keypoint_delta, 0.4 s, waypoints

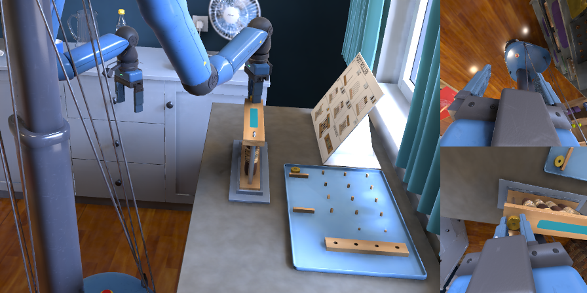R 140 630 1534, 0 100 0, 29 0 -96, 27. L -273 687 1575, 0 100 0, 68 0 -73, 94. Base. Camera 832, 2 47 88, 100 -4 0

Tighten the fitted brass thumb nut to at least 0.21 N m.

R500500500538501490463501511 L500500500 B500500500
